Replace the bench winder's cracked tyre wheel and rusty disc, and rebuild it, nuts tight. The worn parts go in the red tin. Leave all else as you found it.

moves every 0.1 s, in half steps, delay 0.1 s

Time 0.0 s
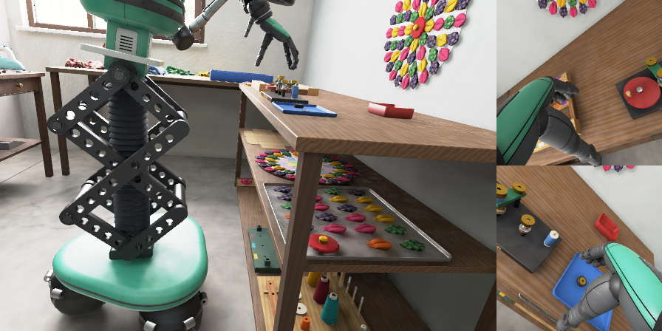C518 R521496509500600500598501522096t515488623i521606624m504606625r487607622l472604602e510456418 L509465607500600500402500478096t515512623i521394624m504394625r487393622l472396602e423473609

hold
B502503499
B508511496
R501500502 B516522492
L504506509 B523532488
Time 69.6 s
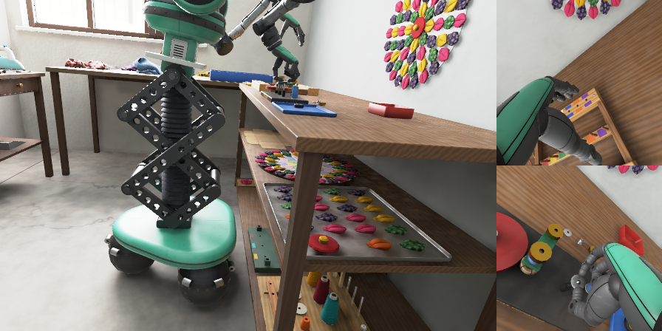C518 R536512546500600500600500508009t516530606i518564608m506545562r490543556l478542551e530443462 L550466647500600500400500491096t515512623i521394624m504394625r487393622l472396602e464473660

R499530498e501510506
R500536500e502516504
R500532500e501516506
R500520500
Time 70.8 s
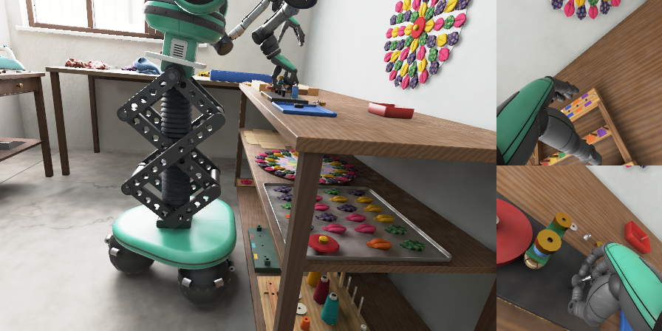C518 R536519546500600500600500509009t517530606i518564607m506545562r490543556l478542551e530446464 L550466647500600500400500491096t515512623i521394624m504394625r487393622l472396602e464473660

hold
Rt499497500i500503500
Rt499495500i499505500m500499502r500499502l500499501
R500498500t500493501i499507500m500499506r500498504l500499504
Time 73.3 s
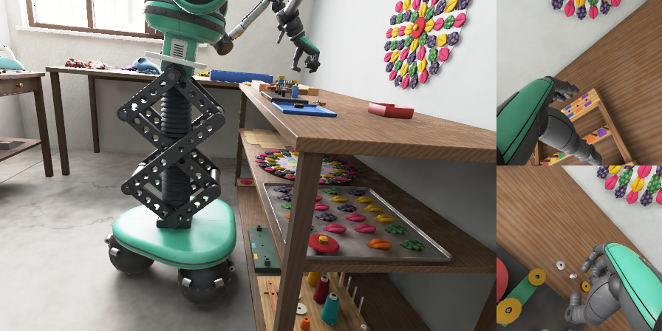C518 R558503555499600499596501528021t517522606i517572607m506544574r490540566l478539560e529437462 L550465647500600500400500491096t515512623i521394624m504394625r487393622l472396602e464473660

R571574528502480499500
R544580516501482497500
R520568506
R505548502
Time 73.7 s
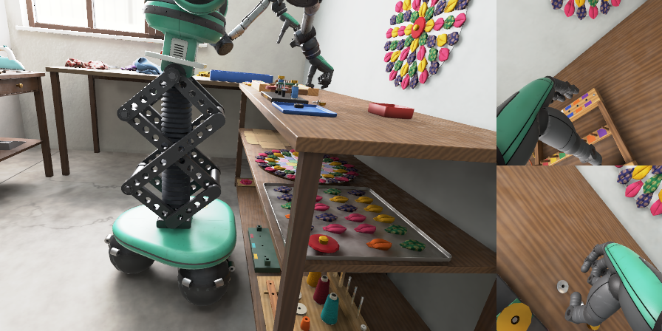C518 R572518560499600499592501540021t517522606i517572607m506544574r490540566l478539560e531445469 L550466647500600500400500491096t515512623i521394624m504394625r487393622l472396602e464473660

R498536501502500499500
R498528501
R499518498
Re501496502
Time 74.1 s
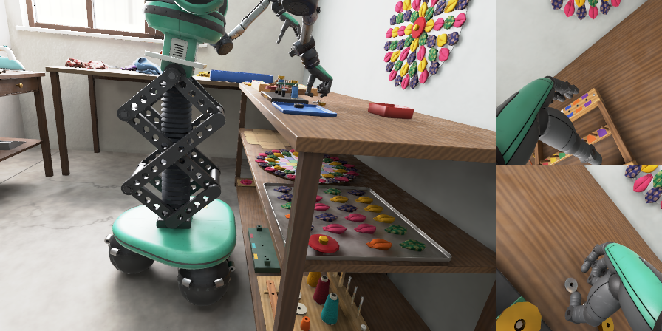C518 R572525560500600500591500541021t517522606i517572607m506544574r490540566l478539560e531450470 L550466647500600500400500491096t515512623i521394624m504394625r487393622l472396602e464473660

hold
hold
R498506501
R498514501
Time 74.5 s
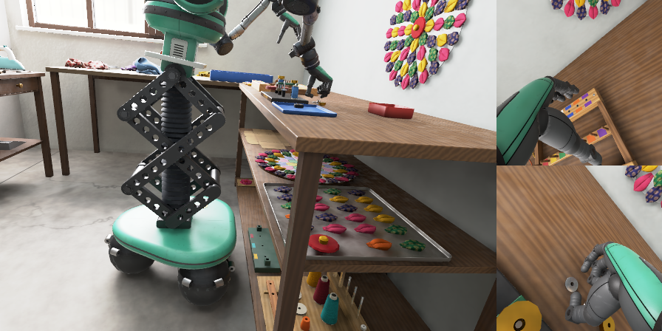C518 R572526560500600500591500541021t517522606i517572607m506544574r490540566l478539560e531449470 L550465647500600500400500491096t515512623i521394624m504394625r487393622l472396602e464473660

R498520501
R500522500
R500518500
R500510500
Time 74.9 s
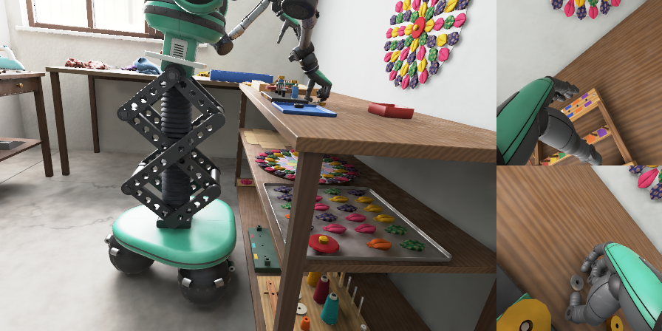C518 R572530560500600500591500540021t517522606i517572607m506544574r490540566l478539560e531451471 L550466647500600500400500491096t515512623i521394624m504394625r487393622l472396602e464473660

R500504500
hold
Rt500503500i500498501
Rt501508500i501492501
Rt501512500i501489501
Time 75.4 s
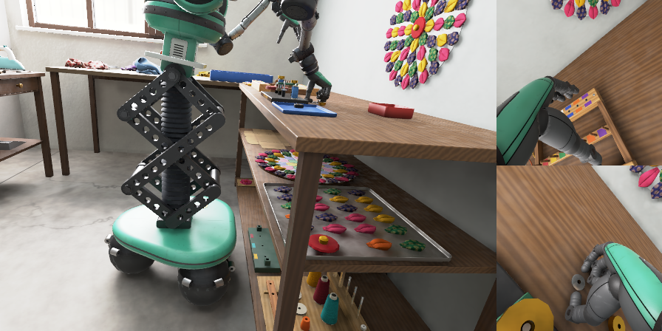C518 R572531560500600500591500540019t517523606i517571607m506544574r490540566l478539560e531452471 L550465647500600500400500491096t515512623i521394624m504394625r487393622l472396602e464473660

Rt500502500i500499500
Rt500504498i500497498m500500497r500500498l501501498
Rt500506497i501494497r500500497
Rt501506498i501494498m500500497l501500497
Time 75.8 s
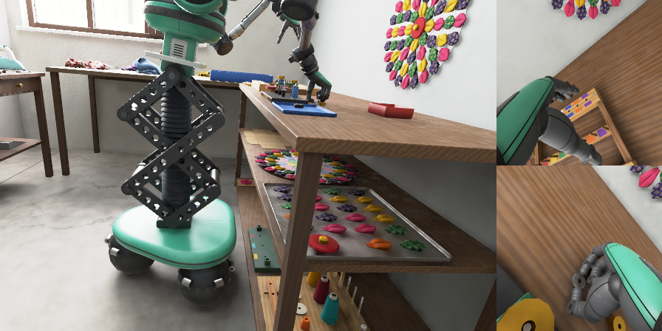C518 R572531560500600500591500540009t517530605i518565606m506544573r490540565l479539559e531452471 L550466647500600500400500491096t515512623i521394624m504394625r487393622l472396602e464473660

Rt501507498i501492498m500500497r500500497l500500498
Rt501509497i501491497m500500497r500500497l500500498
Ri502490497m500500497l500500498
Rt501510496i502490496m500500497r500500497l501501498
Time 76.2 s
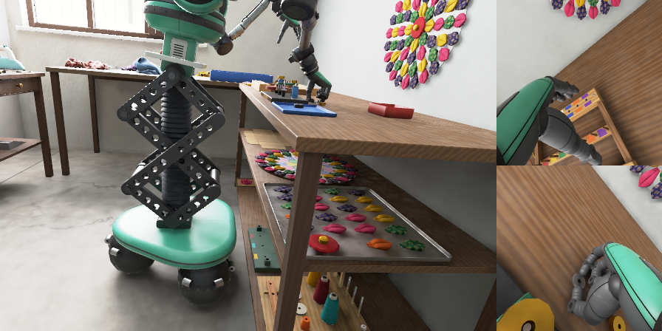C518 R572531560500600500591500540009t517531606i518565607m506544569r490540561l479540556e531452471 L550465647500600500400500491096t515512623i521394624m504394625r487393622l472396602e464473660

hold
R498502501m500500497r500501497l500501498
R498500501
R500498500m500500497r500501498l500500498
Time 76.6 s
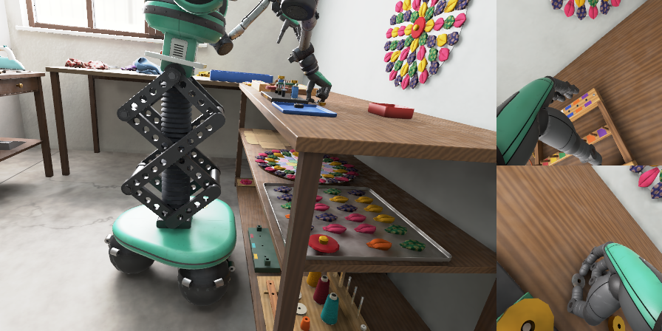C518 R572531560500600500591500540008t517531606i518565607m506544566r490541559l479541553e531452471 L550465647500600500400500491096t515512623i521394624m504394625r487393622l472396602e464473660

R500496500
R500490500
R500482500m500501499r499501499l500501499
R500476500
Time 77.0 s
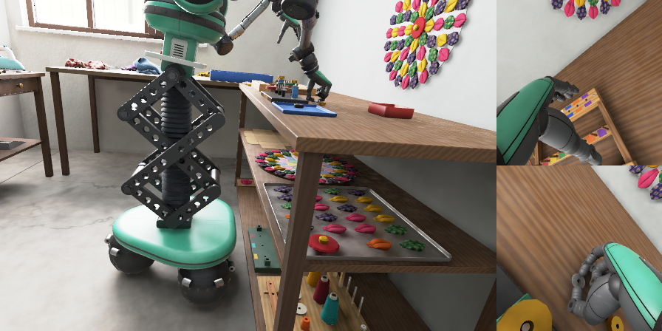C518 R572529560500600500591500541008t517531606i518565608m506544563r490541557l479541552e531452471 L550466647500600500400500491096t515512623i521394624m504394625r487393622l472396602e464473660

R497472499
R499470498
R500470500e503478497
R500470500
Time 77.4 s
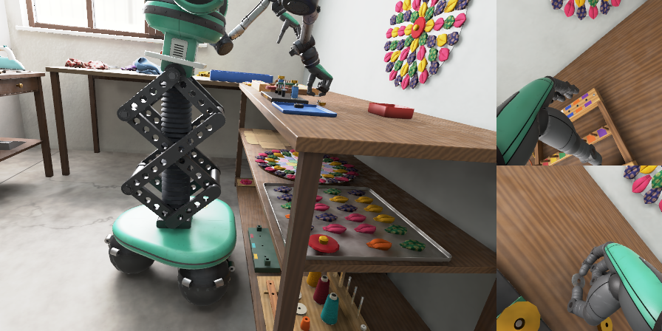C518 R572523560500600500591500540009t517531606i518565608m506545563r490542557l478542551e531449470 L550465647500600500400500491096t515512623i521394624m504394625r487393622l472396602e464473660

R498468501
R495456498500504500500
R482444493500510500500
R458436483500514500500
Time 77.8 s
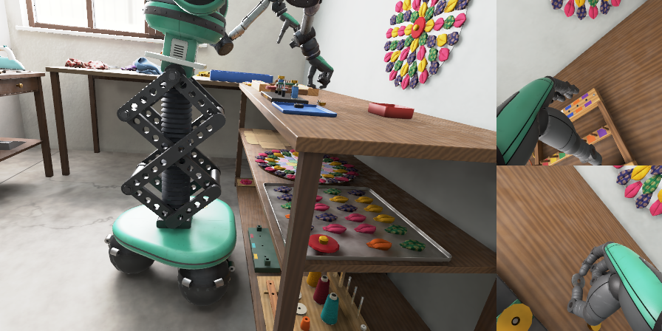C518 R571515560500600500592500538009t517531606i518565608m506545563r490542557l478542551e531445469 L550466647500600500400500491096t515512623i521394624m504394625r487393622l472396602e464473660

R432434475500516500500e492462477
R415444469498518501500e492464475
R403462463498518501500e492476475
R398482461499520503500e494490481
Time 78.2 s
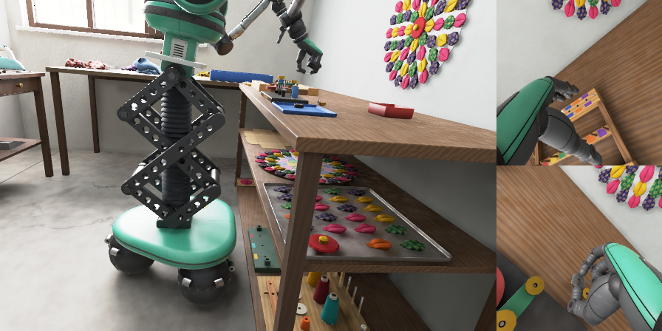C518 R556502554501600500596499526009t517531606i518565608m506545563r490542557l478542551e530438463 L550465647500600500400500491096t515512623i521394624m504394625r487393622l472396602e464473660

R403494463499520503500e497496493
R425510472498520501500e503504501
R448524481498518501500e506514513
R472530490499512503500e505516511
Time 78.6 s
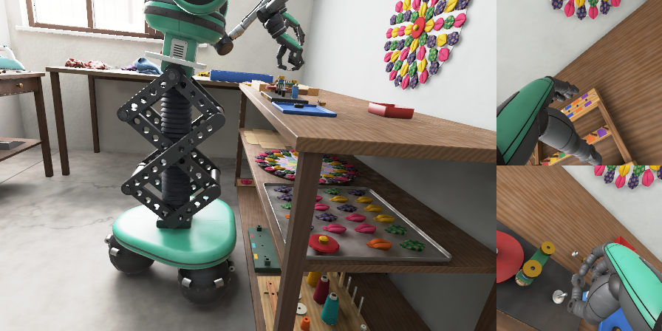C518 R537502547501600500599499512009t517531606i518565608m506545563r490542557l478542551e529437461 L550465647500600500400500491096t515512623i521394624m504394625r487393622l472396602e464473660

R490530498
R500526500
R500524500
hold
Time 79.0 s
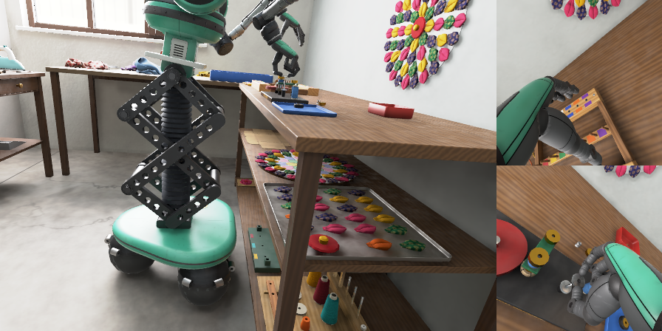C518 R535508547500600500600500508009t517531606i518565608m506545563r490542557l478542551e530440463 L550466647500600500400500491096t515512623i521394624m504394625r487393622l472396602e464473660

R500504500
hold
hold
R499500498
R499502498
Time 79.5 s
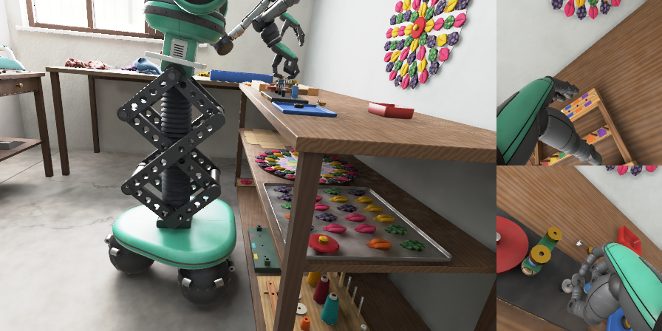C518 R535509546500600500600500508009t517531606i518565608m506545563r490542557l478542551e530441463 L550466647500600500400500491096t515512623i521394624m504394625r487393622l472396602e464473660

R501504497
R503504497
R503504497
R501506497
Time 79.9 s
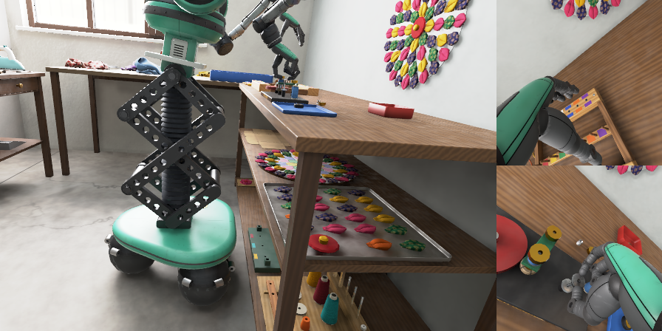C518 R535510546500600500600500508009t517531606i518565608m506545563r490542557l478542551e530442462 L550466647500600500400500491096t515512623i521394624m504394625r487393622l472396602e464473660

hold
R500504500
R500506500
R500506500
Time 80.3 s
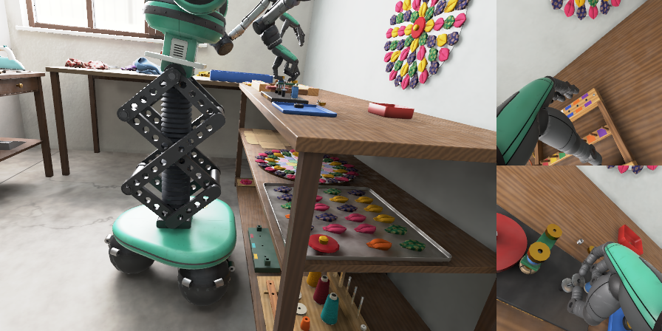C518 R536512546499600500600501508009t517531606i518565608m506545563r490542557l478542551e529442462 L550466647500600500400500491096t515512623i521394624m504394625r487393622l472396602e464473660

hold
hold
hold
R500512500
R500526500
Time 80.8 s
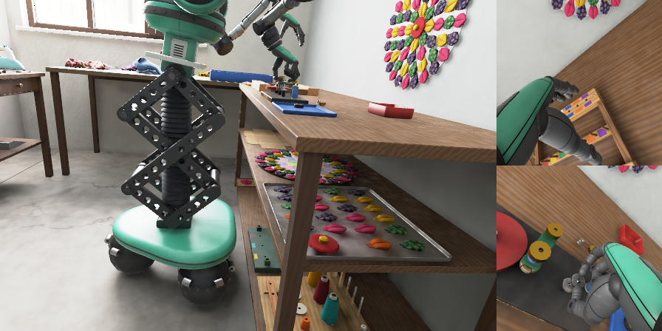C518 R536512546500600500600501508009t517531606i518565608m506545563r490542557l478542551e529443462 L550466647500600500400500491096t515512623i521394624m504394625r487393622l472396602e464473660

R500530500e502510506
R500526500
R500516500
hold
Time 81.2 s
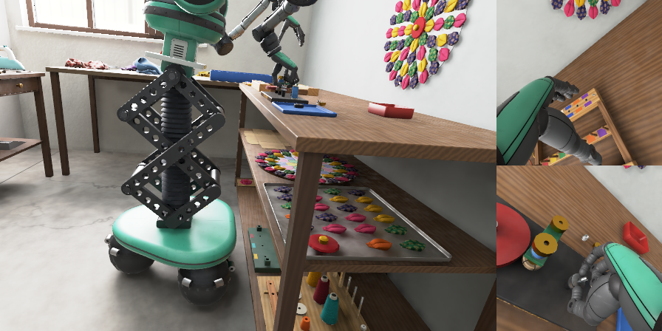C518 R536518546499600500600501508009t517531606i518565608m506545563r490542557l478542551e530445463 L550466647500600500400500491096t515512623i521394624m504394625r487393622l472396602e464473660

hold
hold
hold
R500498500
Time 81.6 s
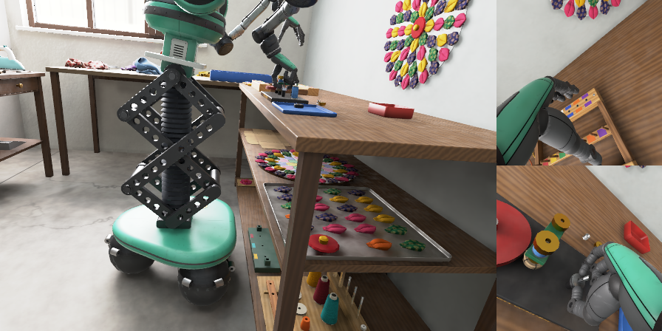C518 R536519546500600500600500508009t518531606i518565608m506545563r490542557l478542551e530446463 L550465647500600500400500491096t515512623i521394624m504394625r487393622l472396602e464473660

Rt501507497i501492496r500501499
R500498500t500502499i500497499r500501500
Rt500499500i500501500r500499500
Rt500499500r500499500
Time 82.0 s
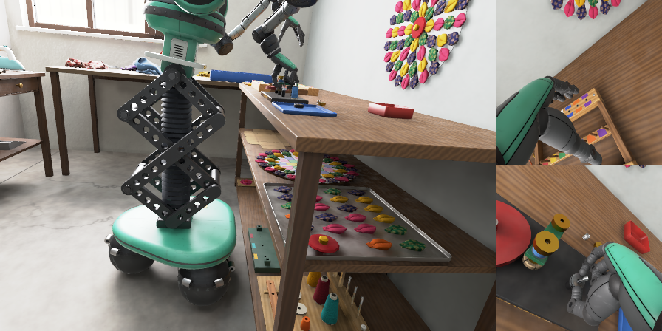C518 R536518546500600500600501508009t518530606i518564607m506545563r490543556l478542551e530445463 L550466647500600500400500491096t515512623i521394624m504394625r487393622l472396602e464473660

Rt500498500i500503500
Rt500497500i500503500
Rt499493500i499506500m500500502r500500502l500499501
Rm500499506r500499504
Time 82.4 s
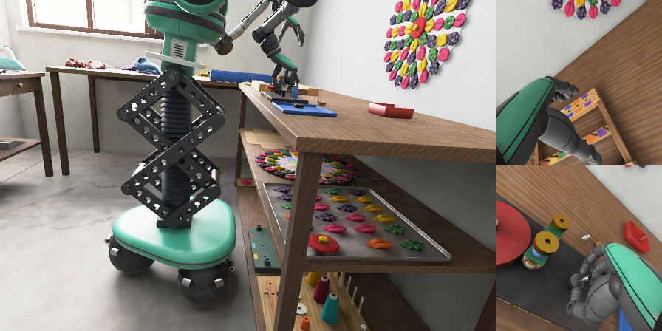C518 R536518546500600500600500508013t518528606i518568608m506545563r490542556l478542551e530445463 L550466647500600500400500491096t515512623i521394624m504394625r487393622l472396602e464473660

Rt499495500l501498505
Rm500500506r500499506l501499504
R500494500m500500506
R499468498r500500504l500500502
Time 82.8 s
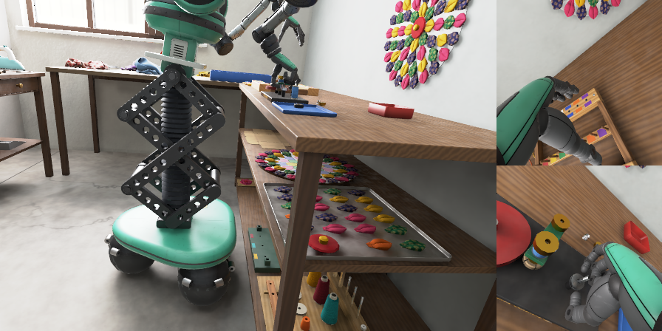C518 R536518546499600500600501508021t517522606i517572608m506544570r490540562l479540556e530445463 L550466647500600500400500491096t515512623i521394624m504394625r487393622l472396602e464473660

R499442498r500500502
R498428501m500500501r500500502l500500502e497462493
R498430501m500500501e497460493
R500456500l500500502
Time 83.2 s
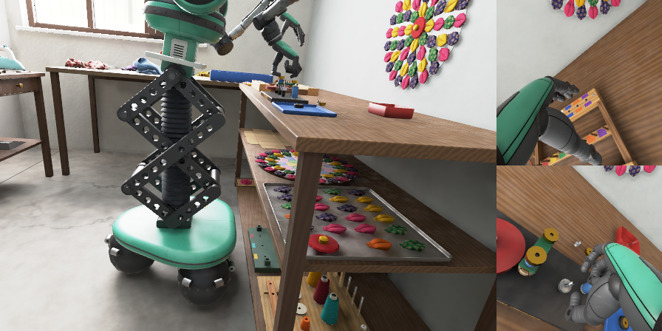C518 R536506546500600500600500508021t517522606i517572608m506544574r490540565l478540558e529440462 L550465647500600500400500491096t515512623i521394624m504394625r487393622l472396602e464473660

R500486500
R500498500
hold
hold
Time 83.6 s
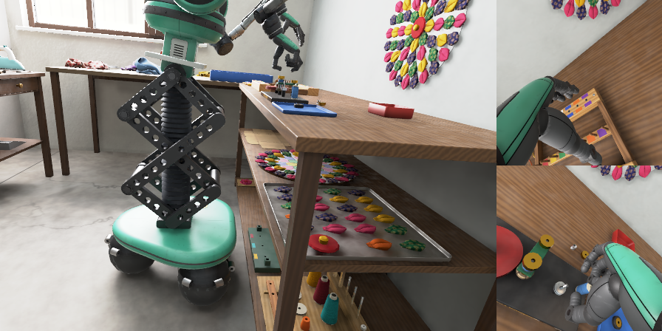C518 R536502546500600500600500508021t517522606i517572608m506544574r490540566l478540559e529437461 L550466647500600500400500491096t515512623i521394624m504394625r487393622l472396602e464473660

Rt501498504i500504506m500500504
Rt501489514i501514515m499505523
Rt502477517i502526516m498523542
Rt498470512i506525510m499554544
Rt498477504i506518502m500556527
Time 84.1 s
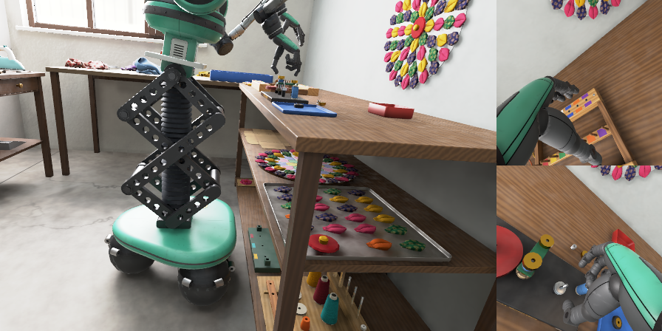C518 R536502546500600500600501508053t518506622i518593624m504555608r490540566l478540559e529437461 L550466647500600500400500491096t515512623i521394624m504394625r487393622l472396602e464473660

Rt497488499i505508499m502537508
Rt499496499m502517500
hold
hold
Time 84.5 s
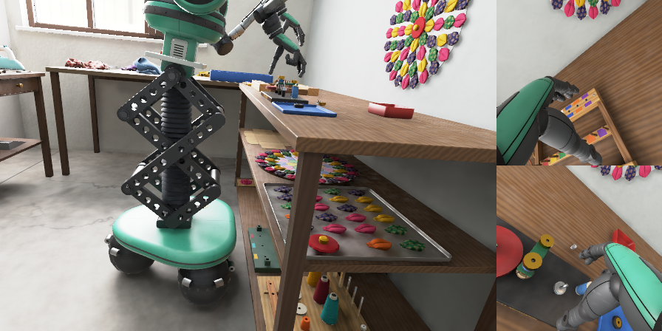C518 R536502546500600500600501508096t515488623i524605624m506604625r490540566l478540559e529437461 L550466647500600500400500491096t515512623i521394624m504394625r487393622l472396602e464473660

hold
R534496503t500502501i500493501m500497500
R569494507t500508501i500487501m500491500
R598504510t500512501i500485501m500488500e499500498
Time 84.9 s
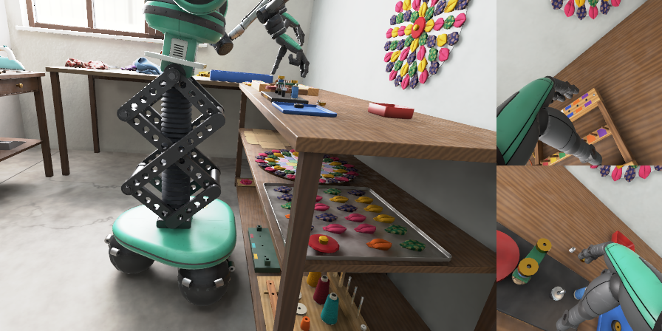C518 R541502546500600500600500508096t515489623i524601625m506604625r490540566l478540559e529437461 L550465647500600500400500491096t515512623i521394624m504394625r487393622l472396602e464473660

R614518512t500514501i500487500m500488500e502506506
R614538512i500487500m500488500e506518515
R602556510i500487500m500488500e508528525
R570564507t500502498i500487500m500488500e507532521
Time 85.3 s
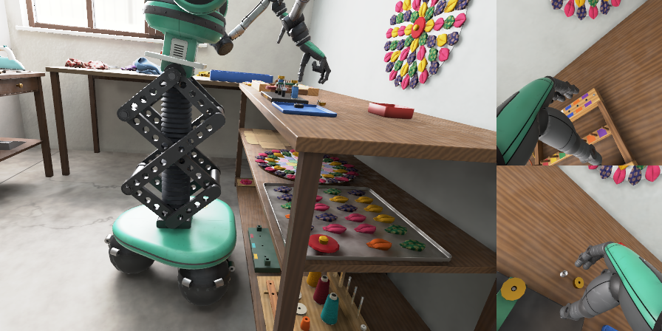C518 R564508549499600499600501508067t515504626i524583625m506589625r490540566l478540559e529439462 L550466647500600500400500491096t515512623i521394624m504394625r487393622l472396602e464473660

R537560504t500507499i500488500m500488500e504530514
R513538501t500510500i500488500m500488500
Rt500512500i500495500m500488500
Rt500511500i500496500m500490500
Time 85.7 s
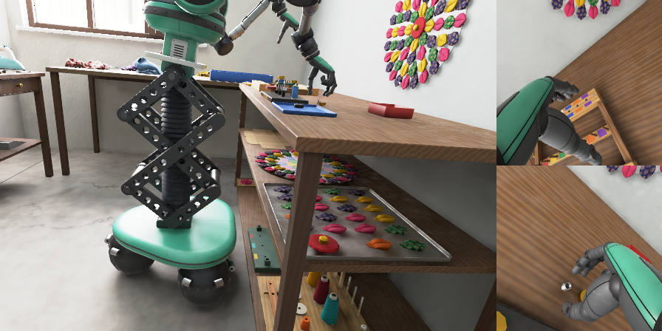C518 R572518549499600500600501508044t515512624i524568625m506574625r490540566l478540559e531445466 L550466647500600500400500491096t515512623i521394624m504394625r487393622l472396602e464473660

Rt500511500i500498500m500495500
Rt500511500m500497500
Rt500502499i500497499m500497499
R500500500t500507498i499495499m500495498r500500498l501500499
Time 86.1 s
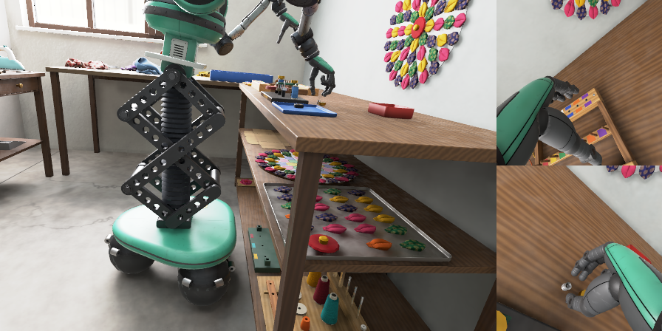C518 R571518549499600500600501508026t515525625i524565625m506566625r490540566l478540559e531445466 L550466647500600500400500491096t515512623i521394624m504394625r487393622l472396602e464473660

R500504500t500503500i500501500m500499500r500500501l501499501
R498510501t500506500i500499500m500499500r500500499l501500500
R498518501t500509498i500498499m500497499r500501498l500500498
R500526500t500499500i500501500m500501500r500500501l500500501
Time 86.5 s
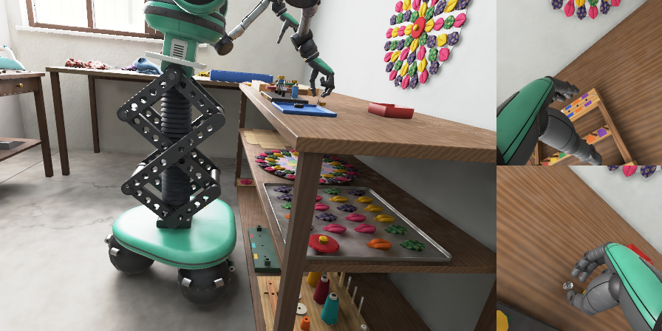C518 R571520549499600500600501508019t515529624i524563625m506563625r490540565l479539559e531446466 L550466647500600500400500491096t515512623i521394624m504394625r487393622l472396602e464473660

R500528500t500497501i500503501m500503501r500500501l500500501
R500524500
R500514500
hold
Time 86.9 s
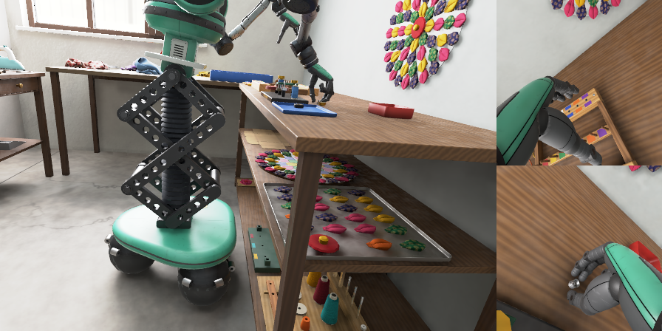C518 R572525549499600500600501508022t515528624i524565625m506565625r490540566l479539560e531449467 L550466647500600500400500491096t515512623i521394624m504394625r487393622l472396602e464473660

hold
Rt500504500i500496500m500497500
R500500500t500506500i500495500m500495500
Ri500494500m500495500
Rt500505500i500495500m500495500
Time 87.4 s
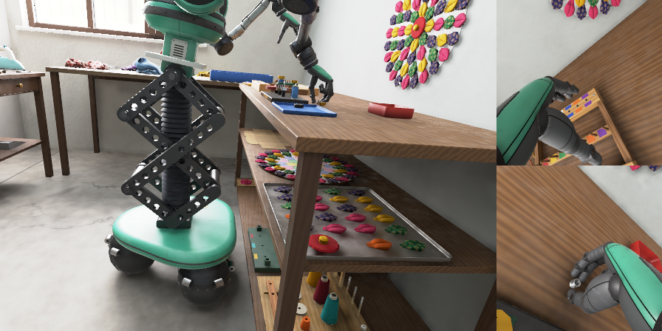C518 R571526549500600500600500508017t515531624i524563626m506563625r490540566l479539560e531449467 L550466647500600500400500491096t515512623i521394624m504394625r487393622l472396602e464473660

Rt500504499i500498499m500498499
Rt500508498i499496499m500496499r500500498l500500498
Rt500501500i500498500m500499500r500499500l500499500
Rt500504499i499496499m500497499r500500499l500500499
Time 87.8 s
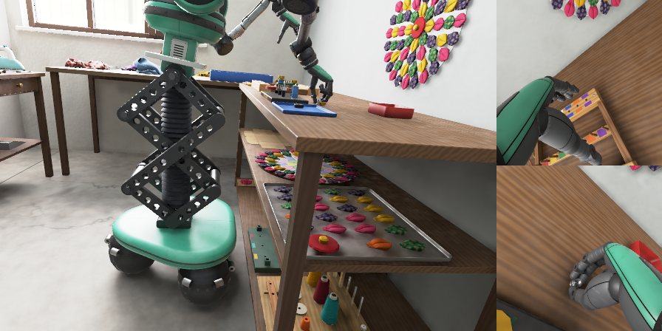C518 R571526549500600500600500508008t515536624i524559625m506559625r490540566l479539559e531449467 L550466647500600500400500491096t515512623i521394624m504394625r487393622l472396602e464473660

Rt501506498i499495498m500496498r500500497l501500497
Rt501507498i499496499m500496499l501501497
Rm500497499r500500497
Rt501507498i500496499r500500497l500500498
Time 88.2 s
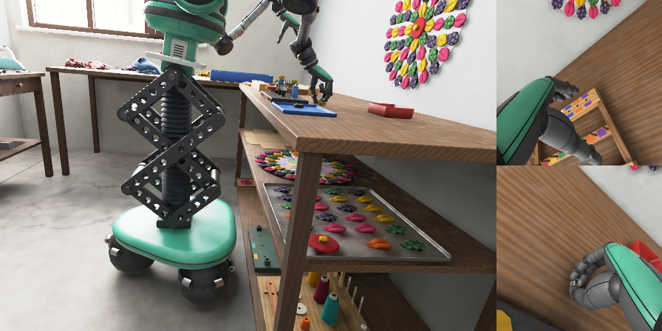C518 R571526549500600500600500508006t515536624i523557625m507557625r490540563l479539556e531449467 L550466647500600500400500491096t515512623i521394624m504394625r487393622l472396602e464473660

Rl500500498
Rt500504499i500498499m500498499
Rt500501500i499500500m500499500r500500501l500500501
Rt500499500i499501500m500501500
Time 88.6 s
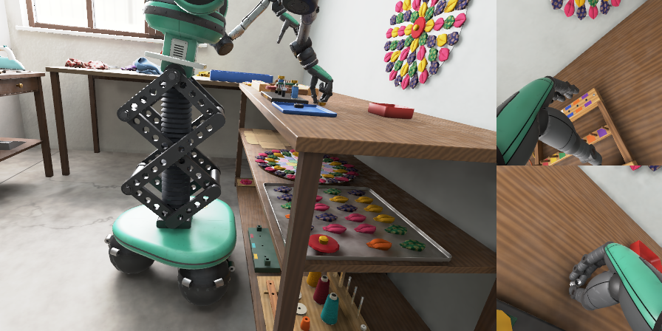C518 R571526549500600500600500508006t515536624i524557625m507557625r490540560l479540554e531449467 L550466647500600500400500491096t515512623i521394624m504394625r487393622l472396602e464473660

Rt500499500i499502500m500502500
Rt500498500i500502500m500502500r500500501
Rt500498500i500503500m500503500
Rt500494500i500507500m500506500r500500501l501500501
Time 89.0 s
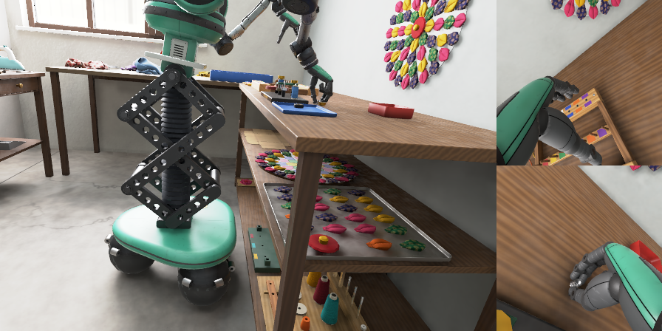C518 R571526549500600500600500508010t515534624i523559625m507559625r490540562l479540556e531449467 L550466647500600500400500491096t515512623i521394624m504394625r487393622l472396602e464473660

Rt500495500i500506500r500500502l500500502
hold
Rr500500502l500500502
R500496500t500499500r500500502l500500502
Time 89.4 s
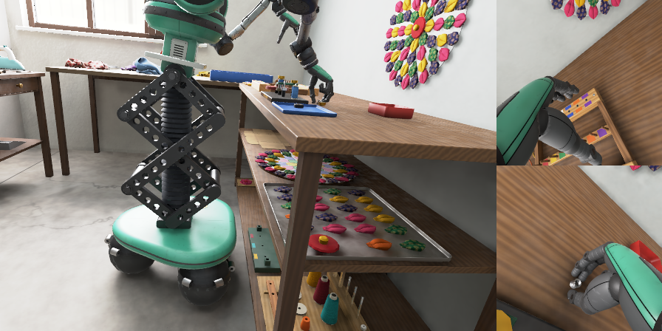C518 R571526549500600500600500508021t515529624i523565625m507565625r490540563l478539557e531449467 L550466647500600500400500491096t515512623i521394624m504394625r487393622l472396602e464473660

R498486501
R498476501
R499470498r500500501e500480496
R499468498e500478496
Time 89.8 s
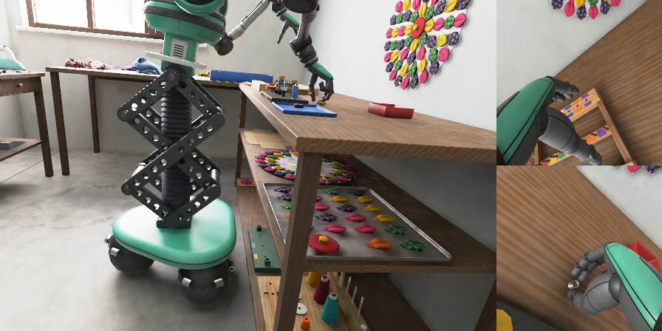C518 R571523550500600500600500508022t515528624i523566625m507565625r490540565l478539559e531448467 L550466647500600500400500491096t515512623i521394624m504394625r487393622l472396602e464473660

R500476500
hold
R502496499
hold
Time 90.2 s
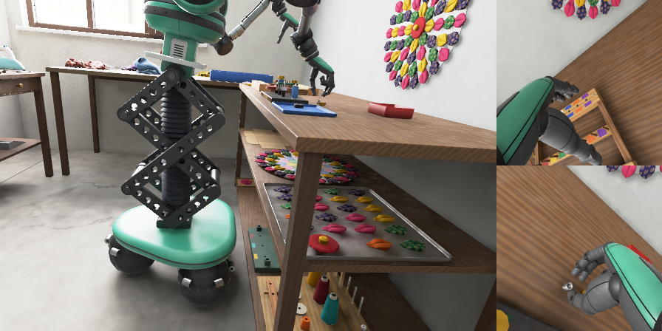C518 R571518549500600500600500508022t515528624i523566625m507565625r490540566l478539559e531445466 L550466647500600500400500491096t515512623i521394624m504394625r487393622l472396602e464473660

hold
hold
R500506500
R500514500
R499522498
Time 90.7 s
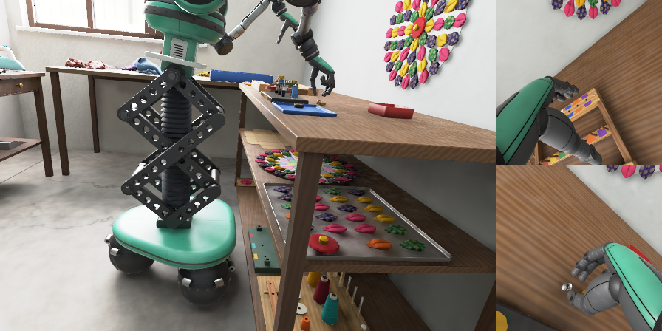C518 R572519549500600500600500508022t515528624i523566625m507565625r490540566l478539559e531445466 L550465647500600500400500491096t515512623i521394624m504394625r487393622l472396602e464473660

R499526498
R498526501
R498522501
R500512500
